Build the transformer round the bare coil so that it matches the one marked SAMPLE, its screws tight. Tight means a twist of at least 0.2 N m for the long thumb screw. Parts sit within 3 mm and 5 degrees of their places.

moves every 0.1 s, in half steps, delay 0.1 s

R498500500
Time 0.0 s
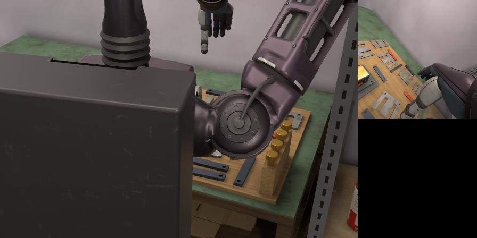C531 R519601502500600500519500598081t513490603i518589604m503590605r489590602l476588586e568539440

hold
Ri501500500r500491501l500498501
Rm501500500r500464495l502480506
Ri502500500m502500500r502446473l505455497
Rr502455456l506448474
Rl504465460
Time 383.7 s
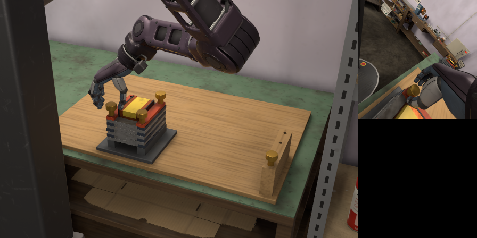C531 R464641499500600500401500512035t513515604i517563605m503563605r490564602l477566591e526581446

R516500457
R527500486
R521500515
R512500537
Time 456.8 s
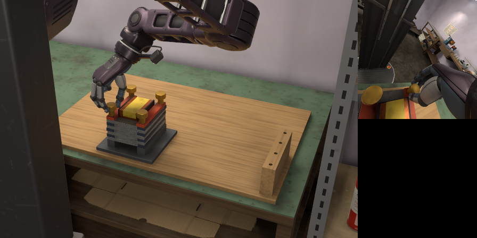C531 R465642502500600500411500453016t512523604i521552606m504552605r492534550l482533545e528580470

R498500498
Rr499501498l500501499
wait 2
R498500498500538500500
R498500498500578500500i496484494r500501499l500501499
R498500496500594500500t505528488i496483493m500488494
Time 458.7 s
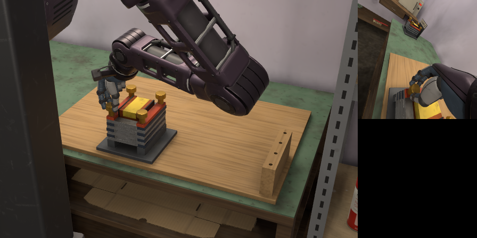C531 R465642502499600500452499587013t511525604i525546605m503553605r492536547l482535543e529595438

R498498500500554500500
R498498502500552500500t505531484i491481490
R498500502500550500500t501529485i492478489m505482490e451526483
R498500500500532498500
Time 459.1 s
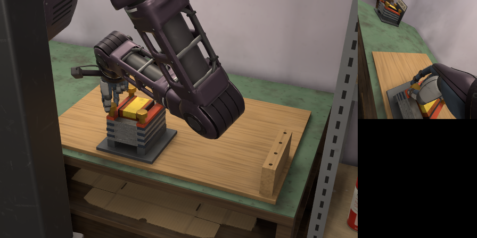C531 R465642501499600500492500600007t522531602i523549605m499551604r492536547l482535543e516604431

Rt494518492i494481491m505484491
Rt493517493i494482491m503485493
R500500498498500500500t493520491i495481491m501481490
Rt496525487i499484492m497483492
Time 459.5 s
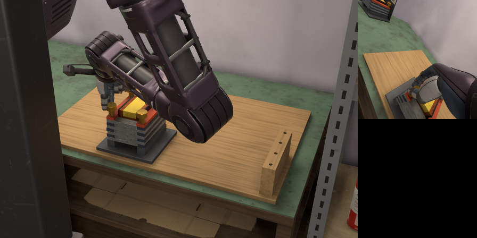C531 R463642503499600501497499600000t521538600i516546604m504551604r492536547l482535543e514605431

Ri500486493
R511500489500504500500t496517491i499485493m503485493
R507500488500522498500m501484492
R504498492500540498500t495516491i499482493m501483492e426528464
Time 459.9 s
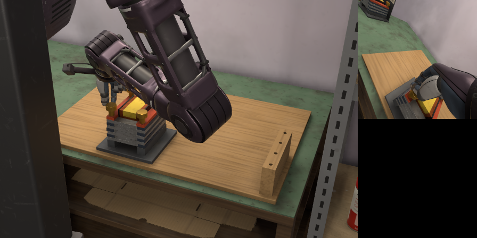C531 R464641503499600501503499600000t523543598i519547604m500549604r492536547l482535543e512606431

R502498492498550500500e362540432
R503500488498550500500t495517489m502483491e342530429
R501504484498532498500t495518489i497480491m496482491e394512456
R501504486498512498500e461502480
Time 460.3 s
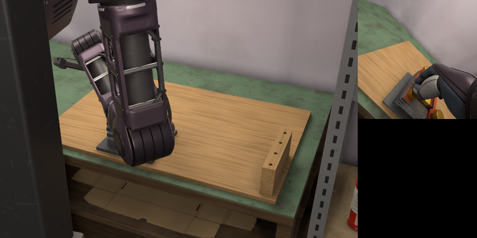C531 R464641503499600501534499594000t523542599i518546605m507550605r492536547l482535543e486611420

Rm496480490
Rt495519488i496479490
Rt496519489i496481491m497481490
R501502484t495509496i498488495m497487494r500500501l500500501
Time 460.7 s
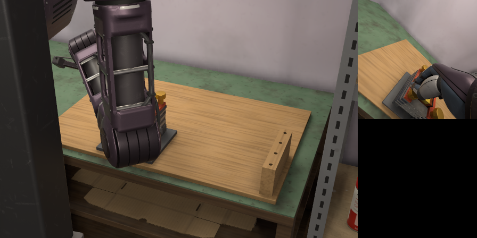C531 R464641503499600501534499594000t523542599i519545606m507550606r492536547l482535543e485611420

R501500484t493489503i500508500m498502498r500498505l500499502
R501500486t490474505i501516499m500512499l501498506e492498494
R501498488t490472505i500514500m501514499r500498506l500499504e488498493
R503498490t489468505i500512499m501513499e490500493
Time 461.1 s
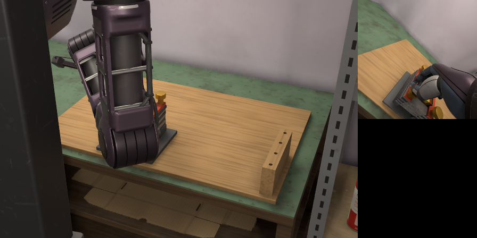C531 R464640503499600501535499594005t523538600i520555606m505557605r492534551l482533546e485611419

R502498494t487473502i499506500m500505500r500500503l500500501e488500493
R498488502t495492500r500500502l500500501e474500495
R496482504t499502500e462498494
R498480502m500499500l500500501e456496491
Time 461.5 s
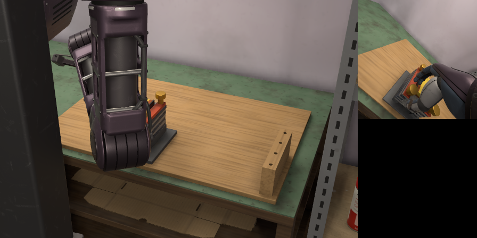C531 R465638501499600500534500594041t511510604i520564605m505565605r492534555l482533549e479611417

R498480500t502505500e458496494
R498488500l501499501e474498497
hold
hold
